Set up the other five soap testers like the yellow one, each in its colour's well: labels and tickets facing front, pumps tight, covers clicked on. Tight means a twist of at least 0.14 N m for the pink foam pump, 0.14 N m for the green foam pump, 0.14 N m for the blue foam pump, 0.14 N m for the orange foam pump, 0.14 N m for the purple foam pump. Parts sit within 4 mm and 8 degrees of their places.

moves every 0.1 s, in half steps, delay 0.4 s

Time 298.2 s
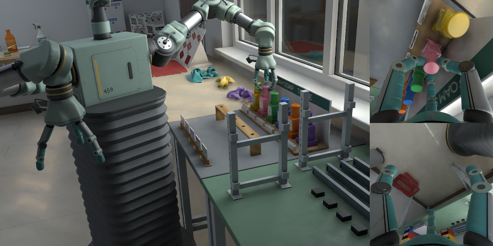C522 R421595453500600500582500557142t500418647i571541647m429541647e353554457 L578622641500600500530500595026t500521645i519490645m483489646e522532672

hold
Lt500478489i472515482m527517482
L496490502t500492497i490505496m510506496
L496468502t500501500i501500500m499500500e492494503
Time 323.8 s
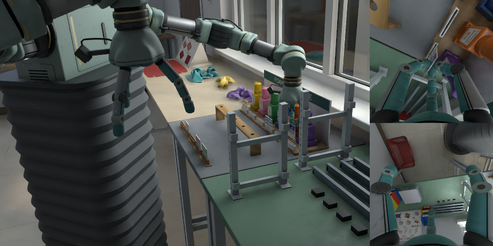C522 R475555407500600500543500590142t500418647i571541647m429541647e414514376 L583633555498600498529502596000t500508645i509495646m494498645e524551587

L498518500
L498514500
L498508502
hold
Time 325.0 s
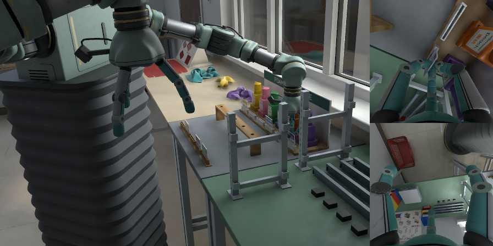C522 R475555407500600500543500590142t500418647i571541647m429541647e414514376 L583641555498600498530503595001t500508646i509495647m494498645e524556583

Lt500506500i505497500m494495501
Lt500505500m494495501
Lt500504501i502498500
hold
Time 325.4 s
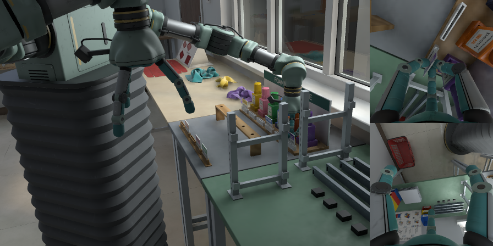C522 R476555407500600500543500590142t500418647i571541647m429541647e414514376 L583641555498600498530503595006t500511646i512494647m491497645e524556583

L496492500
L496472500
L494448501
L482436498
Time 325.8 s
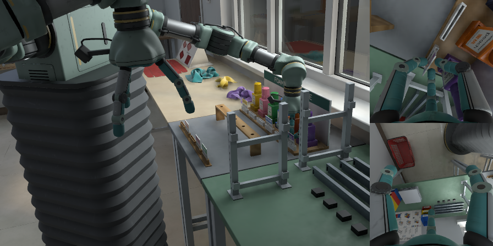C522 R476555407500600500543500590142t500418647i571541647m429541647e414514376 L583641555498600498530503595018t500517646i515491647m485492646e524556583

L464440497
L433456496
L409470494
L389484492500498500500
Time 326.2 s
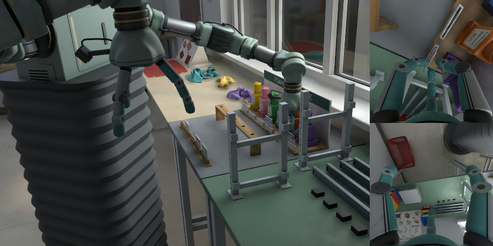C522 R476555407500600500543500590142t500418647i571541647m429541647e414514376 L583636555498600498530502595019t500518647i515491647m485491646e524554585

L379492489
L374498487
L374500487
L374504487
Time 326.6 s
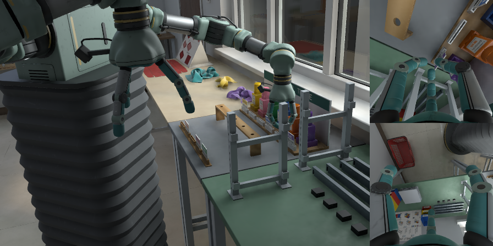C522 R476555407500600500543500590142t500418647i571541647m429541647e414514376 L572629553499600498530502595019t500518647i515491647m485491646e521549597

L376506487502500500500
L376506487
L377508489502498500500e487508515
L377508489
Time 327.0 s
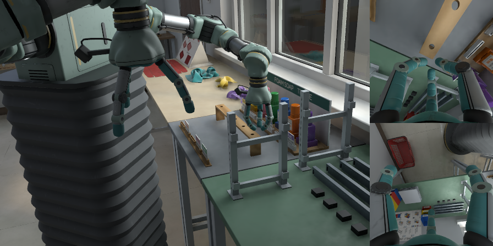C522 R475555407500600500543500590142t500418647i571541647m429541647e414514376 L550629551499600498529502596019t500518647i515491647m485491646e516548608

L377508489
L381506488
L389506490
L413506492500500500500
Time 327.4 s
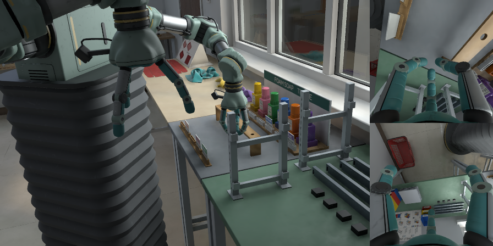C522 R475555407500600500543500590142t500418647i571541647m429541647e414514376 L529631549500600499528501596019t500518647i515491647m485491646e512550614

L437506495
L466506497
hold
L496502500
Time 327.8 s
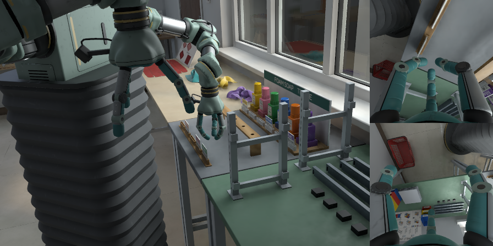C522 R475555407500600500543500590142t500418647i571541647m429541647e414514376 L509632546500600499528501596019t500518647i515491647m485491646e510553615

L498502500
hold
hold
hold
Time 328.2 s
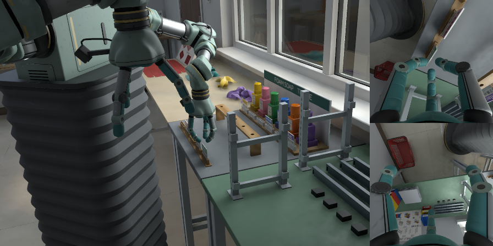C522 R475555406500600500543500590142t500418647i571541647m429541647e414514376 L503633546500600499528500596019t500518647i515491647m485491646e509556614

hold
hold
L500498502
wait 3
L500512502502498500500
